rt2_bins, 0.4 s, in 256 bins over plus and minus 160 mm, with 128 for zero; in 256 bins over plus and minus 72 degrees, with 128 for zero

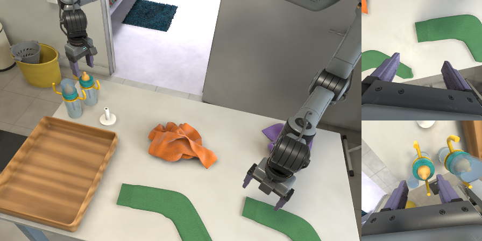R 474 -532 175, 2 -3 -100, 99 12 1, 64. L 473 275 184, 0 0 -100, 0 100 0, 94. Base. Camera 957 283 926, -54 -36 -76, -63 77 9

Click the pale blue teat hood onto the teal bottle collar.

0 101 79 122 121 126 154 81 128 128 128 128 128 128 0 128 128 128
